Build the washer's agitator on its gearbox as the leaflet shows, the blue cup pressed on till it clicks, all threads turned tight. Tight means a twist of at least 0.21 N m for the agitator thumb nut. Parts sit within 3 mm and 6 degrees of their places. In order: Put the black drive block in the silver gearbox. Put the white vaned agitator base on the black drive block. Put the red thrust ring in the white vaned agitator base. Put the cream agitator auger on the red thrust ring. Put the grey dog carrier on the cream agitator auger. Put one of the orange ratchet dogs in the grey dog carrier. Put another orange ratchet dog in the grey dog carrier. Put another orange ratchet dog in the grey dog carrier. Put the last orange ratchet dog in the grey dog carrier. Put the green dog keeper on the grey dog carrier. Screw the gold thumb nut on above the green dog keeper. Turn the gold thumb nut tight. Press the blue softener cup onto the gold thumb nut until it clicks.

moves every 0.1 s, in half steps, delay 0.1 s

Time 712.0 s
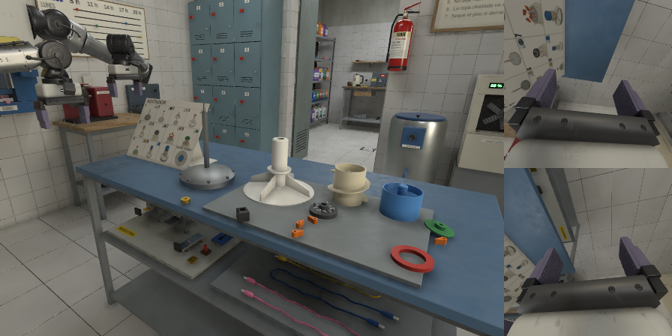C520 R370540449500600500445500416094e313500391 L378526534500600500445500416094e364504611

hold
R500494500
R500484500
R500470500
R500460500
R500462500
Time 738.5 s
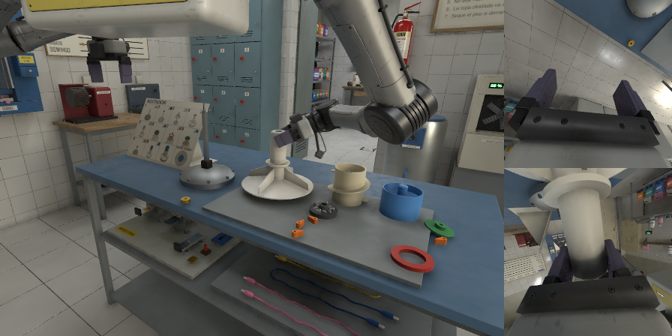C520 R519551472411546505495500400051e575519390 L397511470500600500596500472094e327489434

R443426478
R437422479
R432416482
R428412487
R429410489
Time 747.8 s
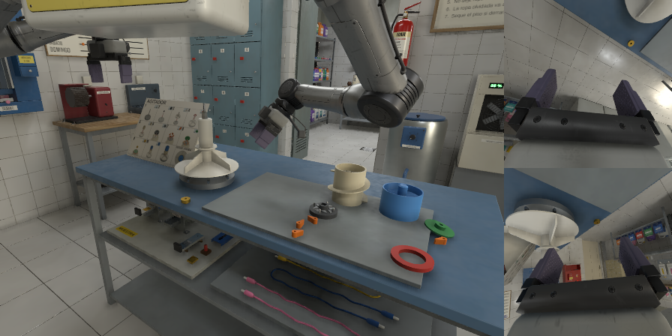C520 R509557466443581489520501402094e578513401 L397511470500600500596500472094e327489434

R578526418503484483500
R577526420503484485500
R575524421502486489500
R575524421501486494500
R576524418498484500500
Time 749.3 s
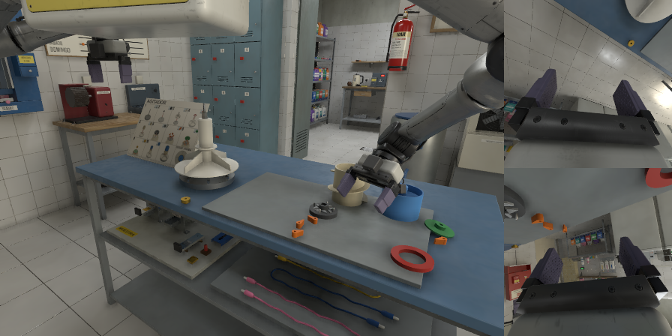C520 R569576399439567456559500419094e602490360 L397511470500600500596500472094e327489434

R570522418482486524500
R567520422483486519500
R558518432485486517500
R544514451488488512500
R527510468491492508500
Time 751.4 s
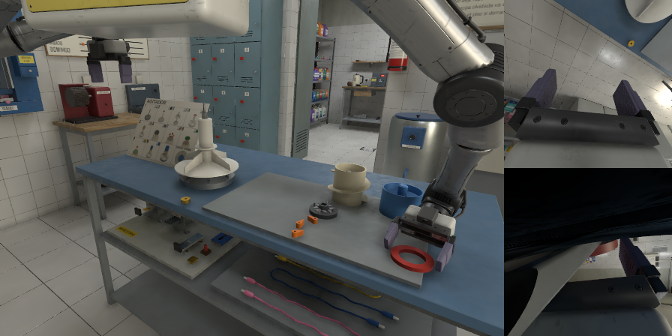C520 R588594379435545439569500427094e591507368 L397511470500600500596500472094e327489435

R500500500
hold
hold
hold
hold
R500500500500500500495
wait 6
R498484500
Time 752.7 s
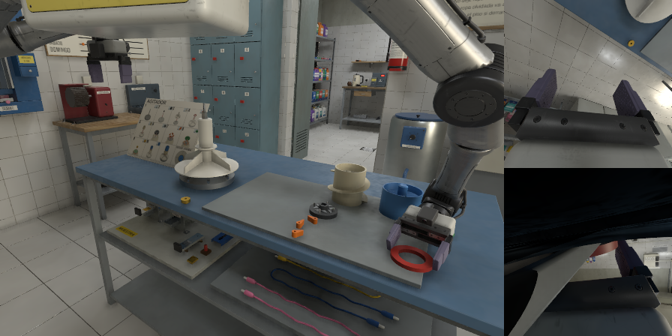C520 R588594379435545439569500427083e591507368 L397511470500600500596500472094e327489435

R494468503
R485460515500504500500
R471460530500508500500e520470488
R459462540500510500500e517472495
R454466545500510500500
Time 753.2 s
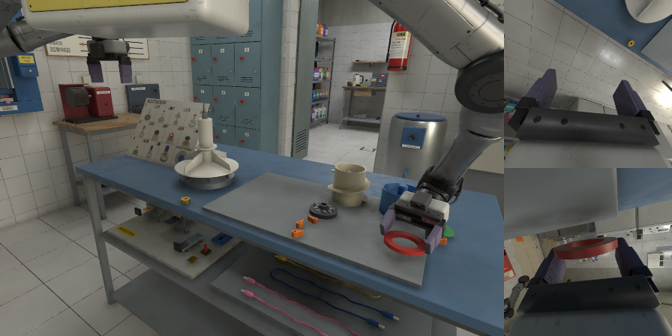C520 R582585385433546442565500424083e596499364 L397511470500600500596500472094e327489434

R445468551500512502500
R436466559500516502500
R429460566500516500500
R428458569500516500500
R426458573500518500500
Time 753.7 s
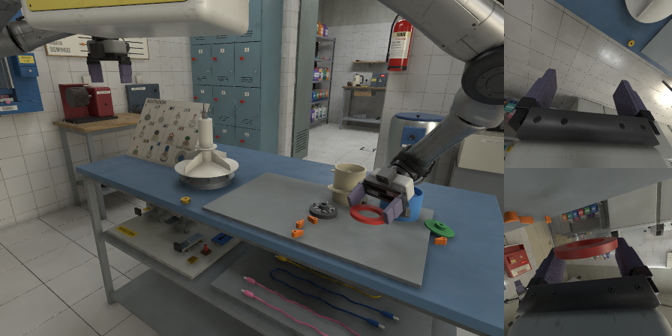C520 R564575401426546451555500417083e598497365 L397511470500600500596500472094e327489434

R426458571500518502500
R426458571500516502500
R426458571500516500500
R426460571500518500500
R428458571500518502500
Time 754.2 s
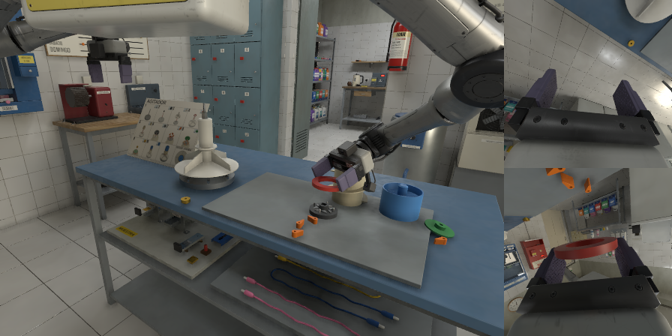C520 R544564420419546463541500409083e596500369 L397511470500600500596500472094e327489434

R426458571500518502500e491512530
R426458571500516500500
R428458571500516500500
R428458571502518500500
R428460571502518500500
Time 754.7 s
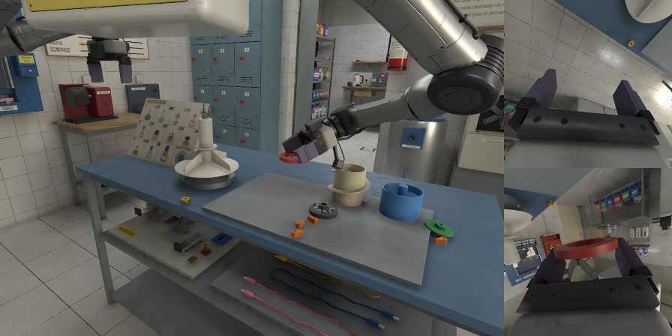C520 R525552439414546476526500404083e592504378 L397511470500600500596500472094e327489434

R426458571500516502500
R426458571500516502500
R426458571500518500500
R428458571500518500500
R428458571500516500500
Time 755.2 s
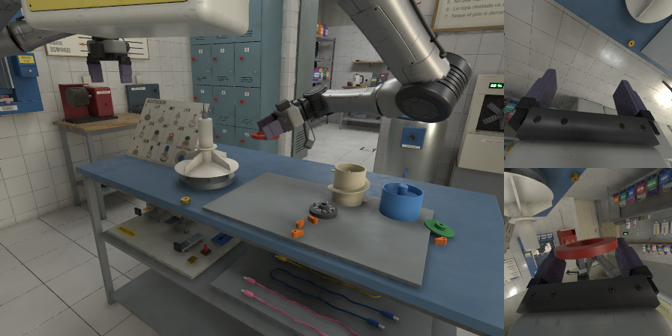C520 R505541458412545490511500401083e585510392 L397511470500600500596500472094e327489434

R428458571500516500500
R428458571500518500500
R428458571502518500500
R428460569502516500500
R428458571500516500500e456494569
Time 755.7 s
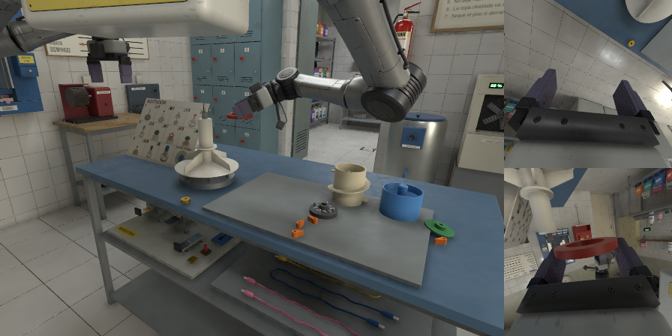C520 R485530477411546504496500400083e574512410 L397511470500600500596500472094e327489434

R428458571500518500500e454490570
R428462571500518500500e448490567
R428466571500518500500e443490564
R430474570500518500500e440490558
R435486565502516500500e438494550
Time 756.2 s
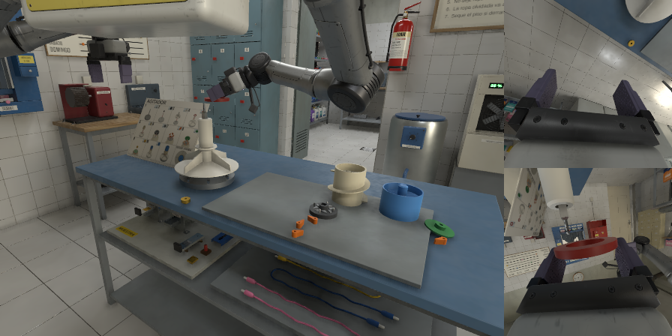C520 R465520497413546518480500402083e559509428 L397511470500600500596500472094e327489434

R447508553502514500500e446500535
R461530540500512500500e457508518
R478548523500508500500e468516502
R492558510500504500500e476520490
R499550504e486518488
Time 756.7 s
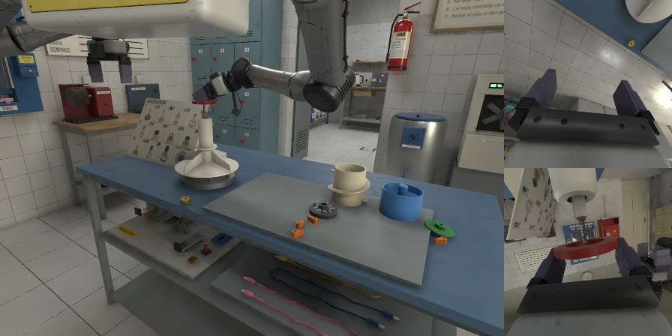C520 R456528506415545525472500404083e548511432 L397511470500600500596500472094e327489434

R500538500e490512492
R500520500
hold
hold
hold
R502512500
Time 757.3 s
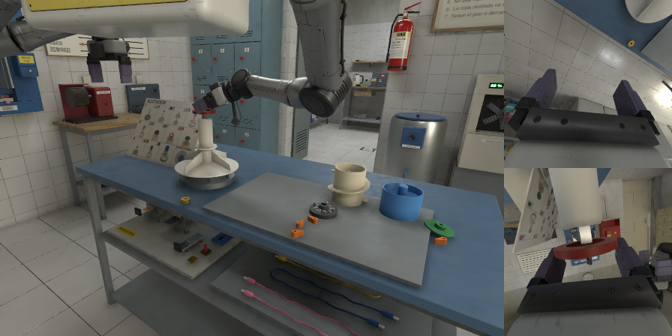C520 R456534506415545525471500404083e546513431 L397511470500600500596500472094e327489434

R502524498
R502528498
R502526498
R502528500
R500530500
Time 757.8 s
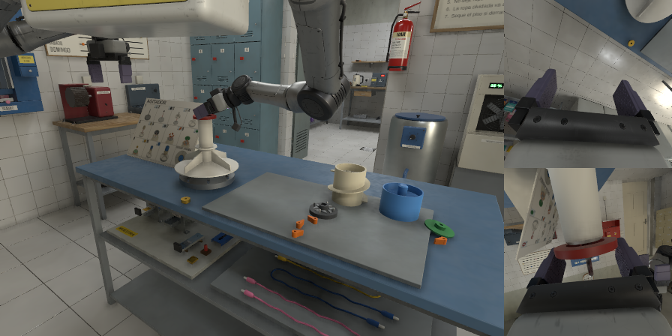C520 R456540506415545525471500404083e545516429 L397511470500600500596500472094e327489434

R500544500
R500560500
R500572500
R500572500
R500558500
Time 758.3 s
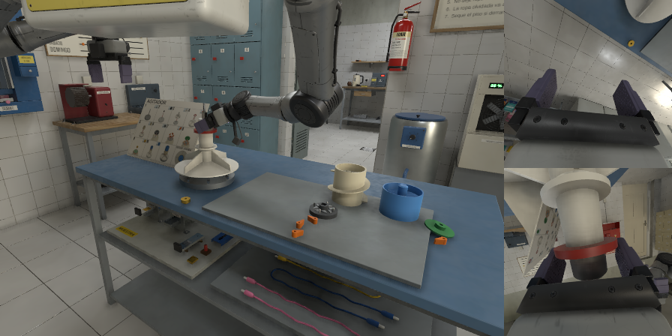C520 R456555506414545525472500404083e538520426 L397511470500600500596500472094e327489434

R500542500
R500528500
R500520500
R500510500
R500504500500500500512
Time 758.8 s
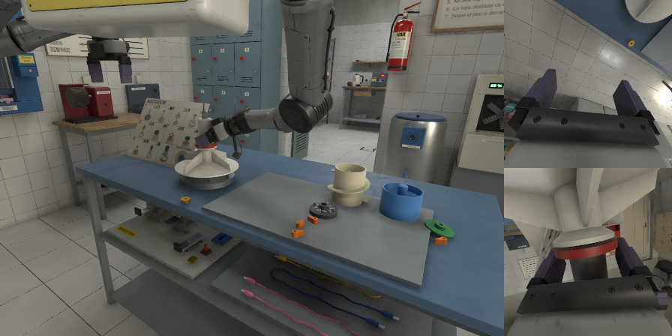C520 R456564506415545525472500404083e534522425 L397511470500600500596500472094e327489434

R500500500
hold
hold
hold
hold
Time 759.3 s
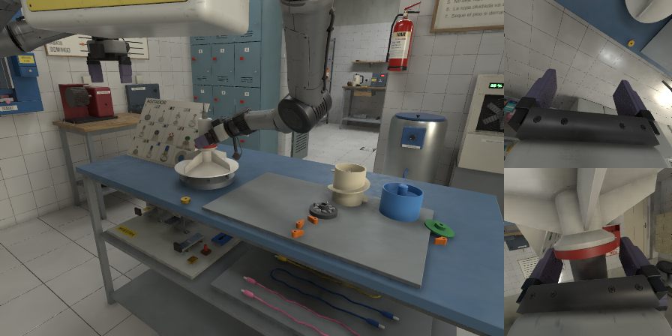C520 R456564506415545525472500404094e534522425 L397511470500600500596500472094e327489434

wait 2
R512488498
R523472494
R539456491e560490493
R548444487
R558442483
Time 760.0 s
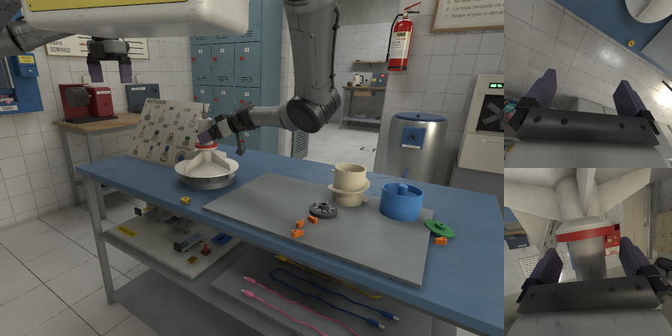C520 R462557504415545526471500404094e545520423 L397511470500600500596500472094e327489434

R561446478500496498500
R564468474498490490500
R567488469495486485460
R571502464495482483460
R572510462496480480460
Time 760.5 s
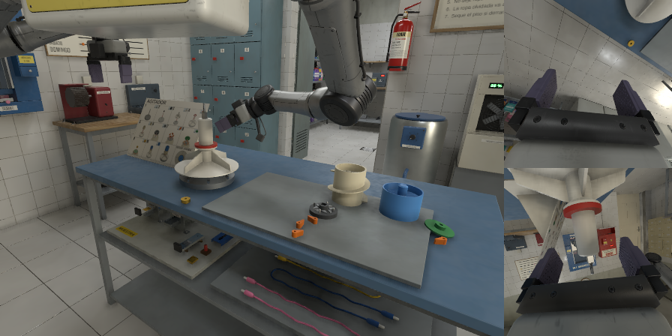C520 R479548497417553518478500402094e562515419 L397511470500600500596500472094e327489434

R582514460498478478500
R591514454497476474460e560462485
R597514453497474472460e560458485
R599514453499474472460e555462481
R599516453501474473460e552466476
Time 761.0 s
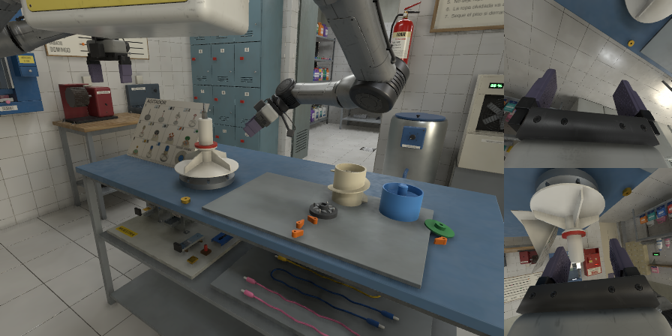C520 R503551485429571500500500400056e577506414 L397511470500600500596500472094e327489434

R599516451503472473467e550464474
R599514453503472473500
R601514454505474473500
R601514454505474473500
R599514455507474472500
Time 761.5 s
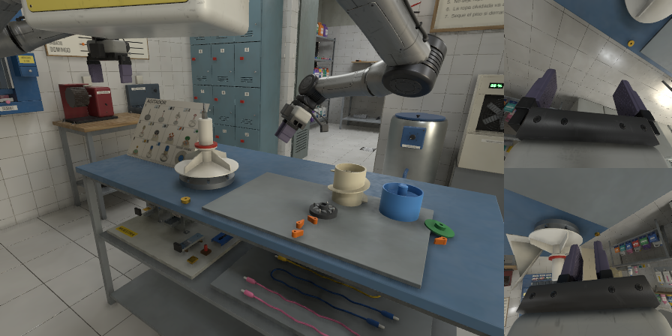C520 R530555472451586488525501403020e590496406 L397511470500600500596500472094e327489434

R599514455509474474500
R599512455509474474500
R601512454511474473500
R600512457514474475500e535462451
R600512457514474477500
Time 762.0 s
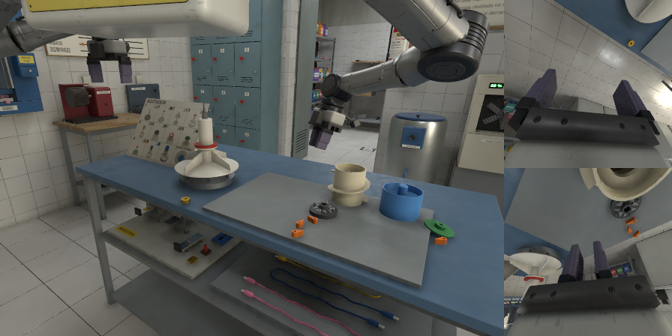C520 R557559460477597488548501412020e600488393 L397511470500600500596500472094e327489434

R598512459514474477500
R591512462514476479500
R579510467513480481500
R561506476510486486500
R538504485506490491500
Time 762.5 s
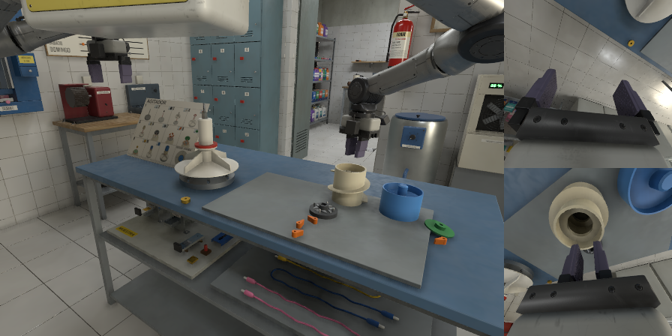C520 R581561450497600498566500425020e605480380 L397511470500600500596500472094e327489434

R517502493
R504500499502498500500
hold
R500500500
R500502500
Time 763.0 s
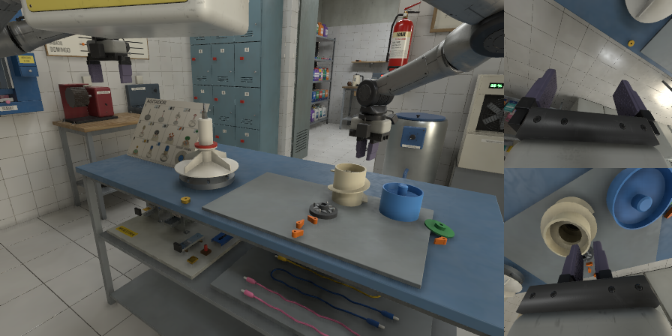C520 R585562449500600500568501427020e606480378 L397511470500600500596500472094e327489434

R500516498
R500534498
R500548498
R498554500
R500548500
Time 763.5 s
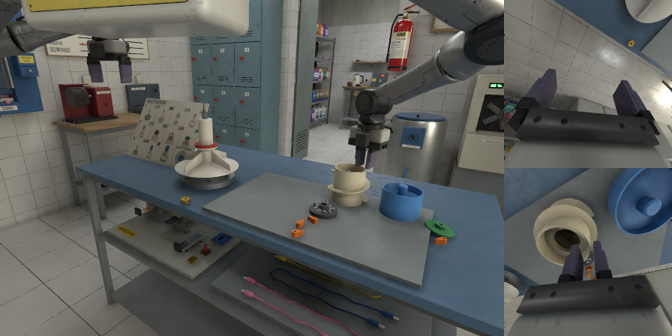C520 R585571449499600500568501427020e604484380 L397511470500600500596500472094e327489434

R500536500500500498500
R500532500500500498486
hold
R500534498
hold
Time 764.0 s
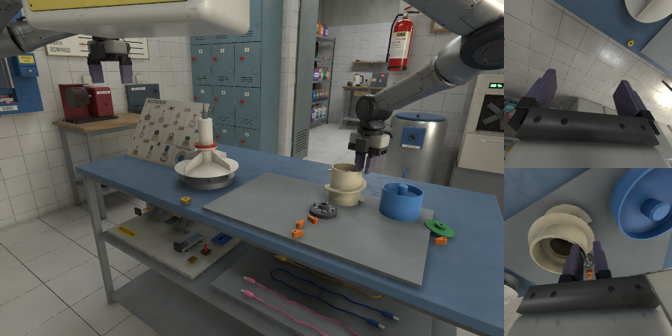C520 R584572449498600501569502427010e603485381 L397511470500600500596500472094e327489434

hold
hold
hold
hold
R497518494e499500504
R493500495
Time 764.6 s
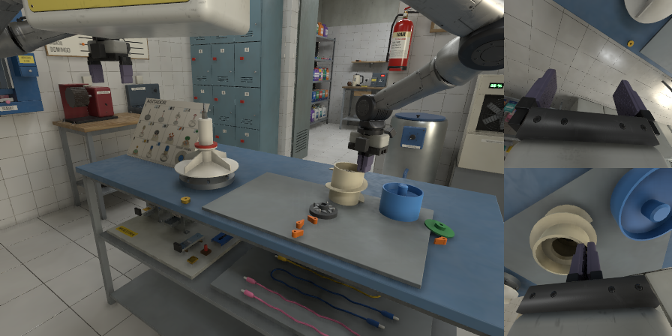C520 R585572449498600500569501427004e604484381 L397511470500600500596500472094e327489434

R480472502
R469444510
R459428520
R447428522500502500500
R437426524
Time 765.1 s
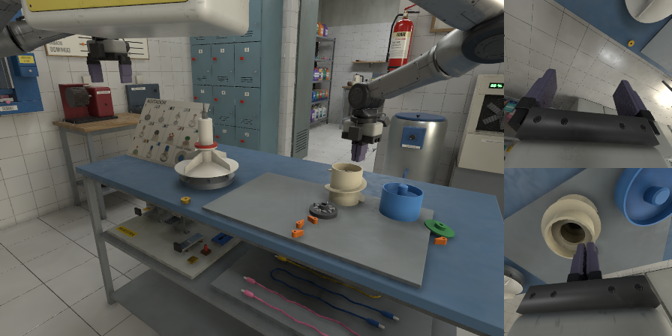C520 R577560452500600500568500427002e605481382 L397511470500600500596500472094e327489434

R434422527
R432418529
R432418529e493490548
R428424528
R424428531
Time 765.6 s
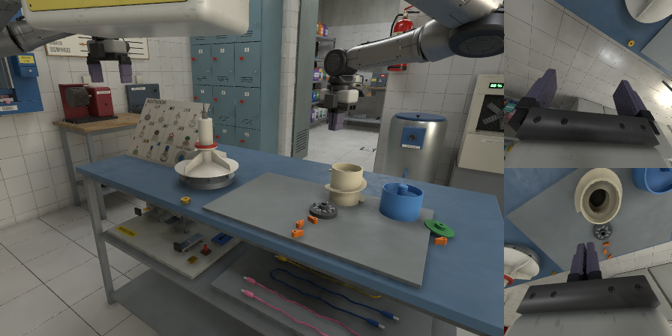C520 R559538459500600500568500426002e603479393 L397511470500600500596500472094e327489434

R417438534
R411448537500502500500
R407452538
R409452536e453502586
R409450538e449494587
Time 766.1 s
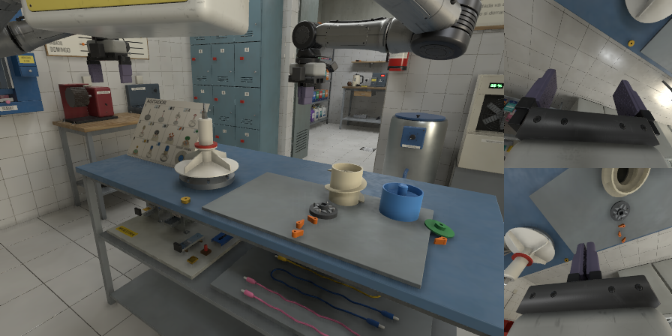C520 R536523468500600500567500426002e594481414 L397511470500600500596500472094e327489434

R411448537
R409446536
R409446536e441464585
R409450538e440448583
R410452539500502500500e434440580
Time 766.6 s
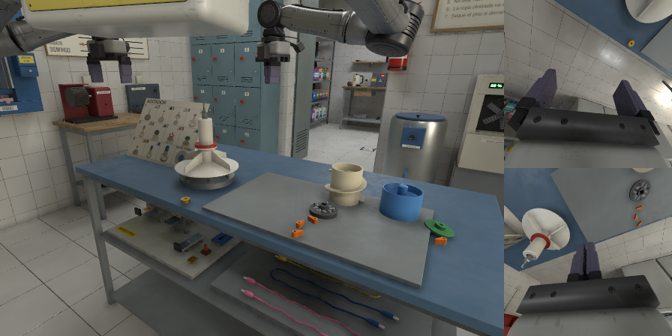C520 R511508478500600500567500426002e578474437 L396511470500600500596500472094e327489434

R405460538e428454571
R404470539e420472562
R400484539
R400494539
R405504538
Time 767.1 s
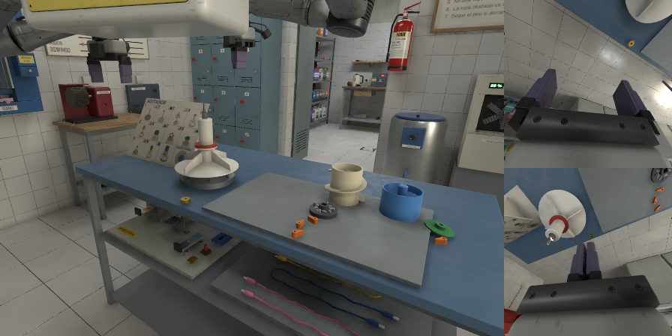C520 R485500489501600500566500425002e555466454 L397511470500600500596500472094e327489435

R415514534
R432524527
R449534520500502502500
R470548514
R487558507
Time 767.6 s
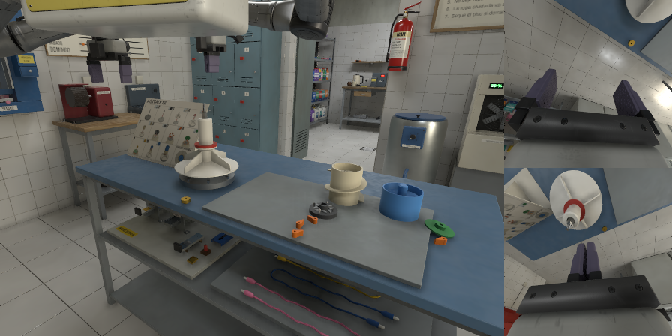C520 R466506496500600500566500425002e538470459 L397511470500600500596500472094e327489434

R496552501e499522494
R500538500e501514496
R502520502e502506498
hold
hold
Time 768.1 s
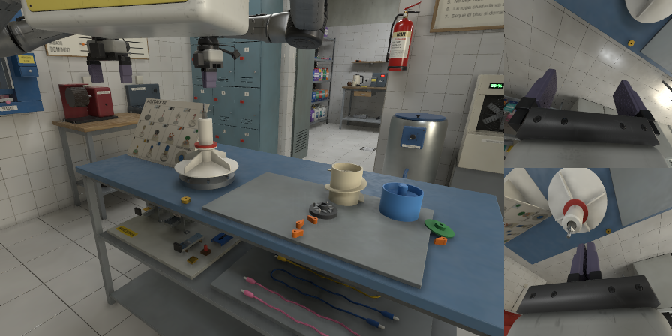C520 R466516497500600500566500425002e537473458 L397511470500600500596500472094e327489434

hold
R513504495500500500526
R530512488
R555522477
R572528470500498500500
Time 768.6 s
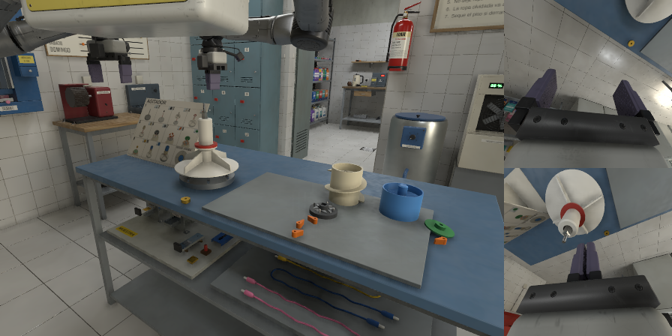C520 R472519494500600500566500425011e544475455 L397511470500600500596500472094e327489434

R587534465
R593538462
R596538459e588512451
R596538459
R596536461
